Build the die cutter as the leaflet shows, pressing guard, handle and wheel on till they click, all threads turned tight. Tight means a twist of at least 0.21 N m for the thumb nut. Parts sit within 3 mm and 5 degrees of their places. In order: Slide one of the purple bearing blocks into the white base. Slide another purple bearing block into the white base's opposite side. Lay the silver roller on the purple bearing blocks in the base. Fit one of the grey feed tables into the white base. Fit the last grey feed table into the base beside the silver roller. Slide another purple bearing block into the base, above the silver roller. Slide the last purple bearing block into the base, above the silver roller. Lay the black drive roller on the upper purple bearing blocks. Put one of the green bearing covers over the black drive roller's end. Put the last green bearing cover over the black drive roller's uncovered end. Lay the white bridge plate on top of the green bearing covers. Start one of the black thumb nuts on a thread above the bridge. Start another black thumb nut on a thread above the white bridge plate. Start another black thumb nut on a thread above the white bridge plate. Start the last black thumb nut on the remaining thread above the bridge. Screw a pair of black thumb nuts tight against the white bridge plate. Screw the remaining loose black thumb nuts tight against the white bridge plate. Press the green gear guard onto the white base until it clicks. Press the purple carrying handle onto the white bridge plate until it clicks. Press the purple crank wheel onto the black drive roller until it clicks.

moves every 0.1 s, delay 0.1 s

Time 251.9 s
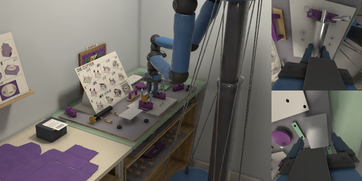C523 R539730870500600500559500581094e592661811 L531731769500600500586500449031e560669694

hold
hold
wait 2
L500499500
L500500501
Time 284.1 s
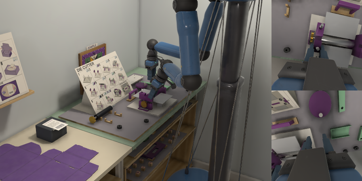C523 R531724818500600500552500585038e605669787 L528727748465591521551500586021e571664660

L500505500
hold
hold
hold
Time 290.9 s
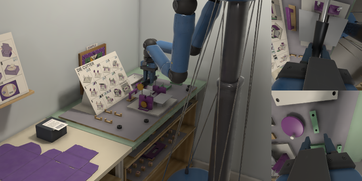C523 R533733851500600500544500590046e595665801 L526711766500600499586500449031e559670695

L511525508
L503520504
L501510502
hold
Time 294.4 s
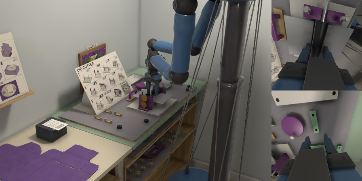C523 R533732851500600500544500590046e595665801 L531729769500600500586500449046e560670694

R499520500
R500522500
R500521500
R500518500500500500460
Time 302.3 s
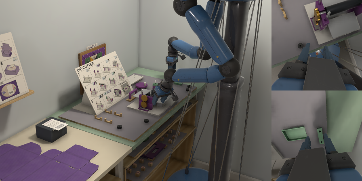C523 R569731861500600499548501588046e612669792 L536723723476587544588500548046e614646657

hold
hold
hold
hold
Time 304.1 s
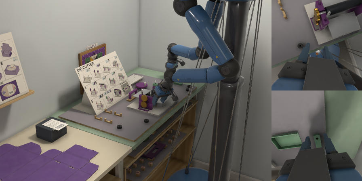C523 R569744863501600500548500588046e610668796 L536723723476587544588500548046e614646657

R500511500500500500460
R500506500501500500461
hold
hold
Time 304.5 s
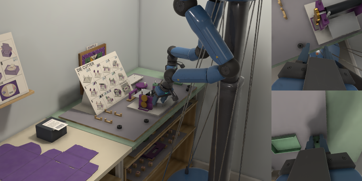C523 R569748863501600500548499588021e609668797 L536723723476587544588500548046e614646657

hold
hold
R499488496
R495474491
R487469479
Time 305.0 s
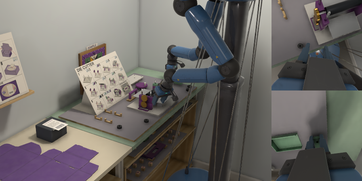C523 R569744862501600501548499588021e610668796 L536723723476587544588500548046e614646657

R481470465
R477470458
R475470457499501500500
R475470456
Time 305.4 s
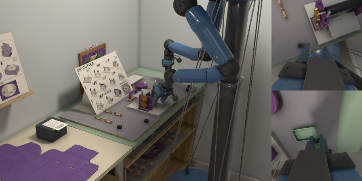C523 R560731847501600501548499588021e613669788 L536723723476587544588500548046e614646657

R475471456
R475472455
R476473454
R475476453
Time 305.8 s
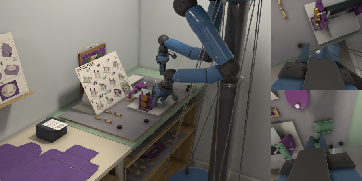C523 R549718827501600501548499587021e615670784 L536723723476587544588500548046e614646657

R475479451
R474482450
R474486449
R474490449
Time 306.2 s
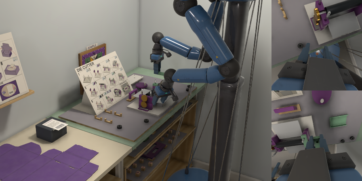C523 R538709806501600501548499587021e613670784 L536723723476587544588500548046e614646657

R474493448
R473495447
R473498447499501500500
R473501448
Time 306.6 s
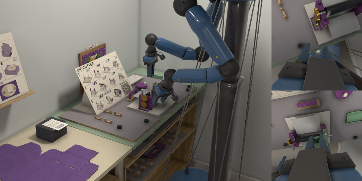C523 R527707783501600501549499587021e605669783 L536723723476587544588500548046e614646657

R473503449
R476504454500501501500
R480505462
R487510475499501500500
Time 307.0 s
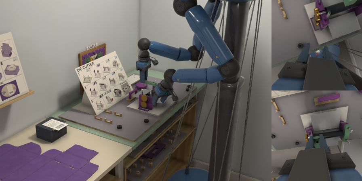C523 R516708762501600501550499587021e593666778 L536723723476587544588500548046e614646657

R493513486499501500500
R497509495
hold
R500500500
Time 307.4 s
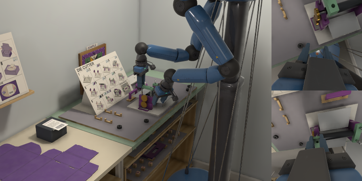C523 R513712757501600500551499586021e589665775 L536723723476587544588500548046e614646657

hold
hold
hold
R500500500
R500502500
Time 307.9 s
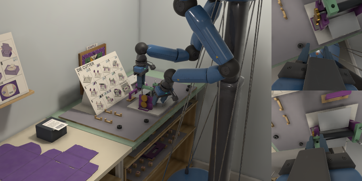C523 R513713757501600500551499586021e589665776 L536723723476587544588500548046e614646657

R500504500500501500500
R500504500
R500504500
R500505500
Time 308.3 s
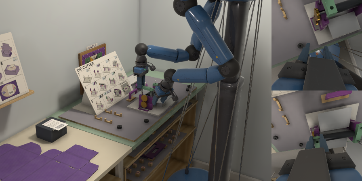C523 R513714757501600500551499586021e589665775 L536723723476587544588500548046e614646657

R501505500
R501504500
R500504500
R500505500
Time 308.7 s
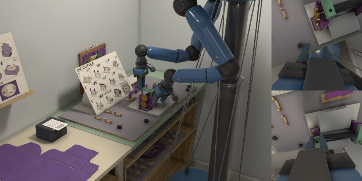C523 R513716757501600500551499586021e590665776 L536723723476587544588500548046e614646657

R500505500
R500504500
R500504500
R500504500
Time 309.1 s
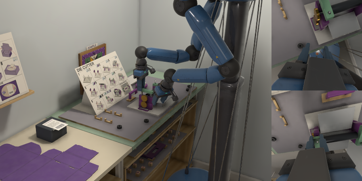C523 R513718757501600500551499586021e590665776 L536723723476587544588500548046e614646657

R500503500
hold
hold
R500500500
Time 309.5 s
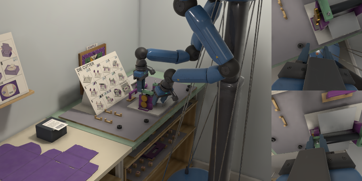C523 R513720757501600500551499586021e590665776 L536723723476587544588500548046e614646657

hold
R500503500
R500507500
R500510500500500500517
R500510499
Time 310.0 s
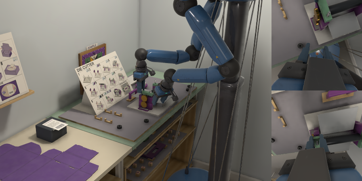C523 R513722757501600500551499586021e590665776 L536723723476587544588500548046e614646657

R500507499
hold
hold
hold
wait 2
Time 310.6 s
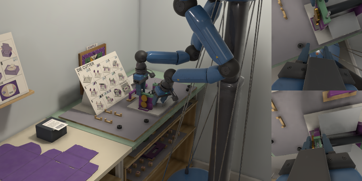C523 R513724757501600500551499586038e590665776 L536723723476587544588500548046e614646657

R500484502500498500500 L490489496498493498500
R499467507500495500500 L478477491496486494500
R496462523499487500500 L469467489496483491500
R494465540498480500500 L465463489495481490500
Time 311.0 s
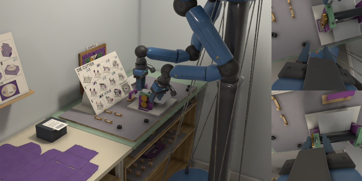C523 R512715759500600500546500589038e590665776 L530716721476590537580497560046e614647661

R493472552498478500500 L466464492493481491500
R491480559499478500540 L469468495492482493500
R491486560500478500540 L476474498491484496500
R491490561501479501540 L482481500492487498500
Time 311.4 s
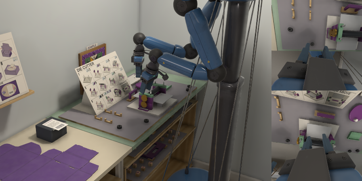C523 R509704783500600497514503599038e587664782 L516701718478595521560496580046e603658673

R492494562501479501540 L491489501495492499500
R493496562501478501540 L498496501
R494499563501476500531
R493501564501475500500
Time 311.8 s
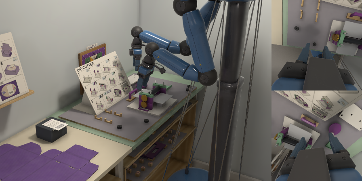C523 R506701810500600498481502598085e582662791 L512697718478597513551500586046e593663673

R492502563501474501500
R491502563501473501500
R491502563501473500500
R492501562502473500500
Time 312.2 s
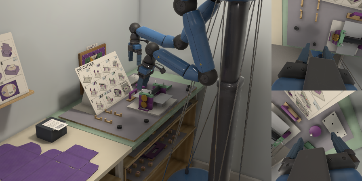C523 R502702838500600498443502582094e574656803 L513698718478597513552500586046e593663673

R493500556502475501500
R494499549501479501500
R495499538501484500500
R496500527502489500500
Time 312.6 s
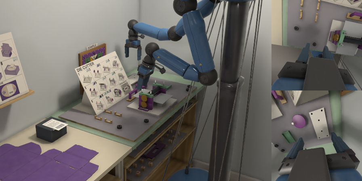C523 R500702862500600499419501558094e567646816 L513698718478597513552500586046e593663673

R498500514501494501500
R499499504
hold
hold
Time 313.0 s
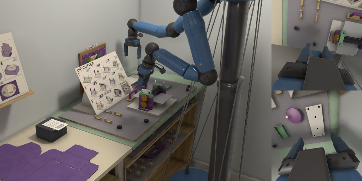C523 R499702867500600499414500551094e564642821 L513698718478597513552500586046e593663673

hold
hold
R500502500 L500502500
R500507500e500506500 L500507500e501506500
R500513500e500514500 L500514500e500514500
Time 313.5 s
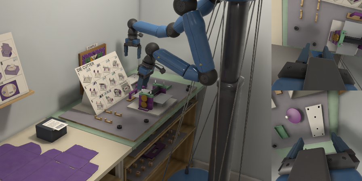C523 R499703867500600500414500552094e564642821 L513698718478597513552500586046e593663673

R500520500e500519500 L500520500e501519500
R500525500e499520500 L500524500e502519499
R500524500e499520500 L500524500e502519499
R500520500e500520500 L500521500e501519500
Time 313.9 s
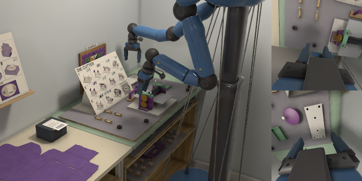C523 R499712867500600500414500552094e564649821 L513707718478597513552500586046e593670673

R500518500e500520500 L500519500e500519500
R500519500e500520500 L500518500e500520500
R500518500e500520500 L500518500e500520500
R500518500e500520499 L500518500e500520500
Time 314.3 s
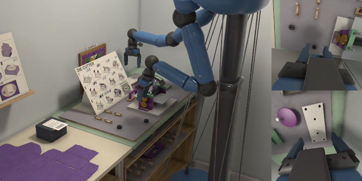C523 R499721867500600500414500552094e564658821 L513716718478597513552500586046e593678673

R500520500e500520499 L500519500e501520500
R500520500e500520499 L500519500e501520500
R500517500e500520499 L501517500e500520500
R500511500e500519499 L501512500e499519501
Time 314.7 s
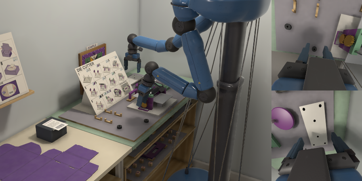C523 R499730867500600500414500552094e564667821 L513724718478597513552500586046e593687673

Re500511499 L500505500e499511501
hold
hold
hold
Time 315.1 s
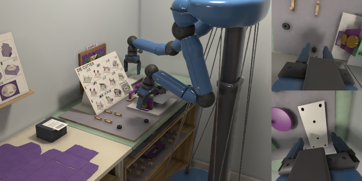C523 R499732867500600500414500552094e564672821 L513727718478597513552500586046e593692673

hold
R499512497
R498523495
R498527496
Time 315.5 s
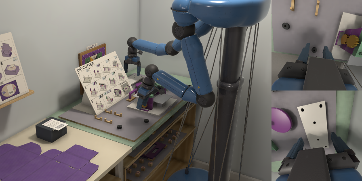C523 R499736866500600500414500552094e564671821 L513728718478597513552500586046e593692673

R499525498501500500500
R500521498
R500515499500500500460
R500509500500500500460
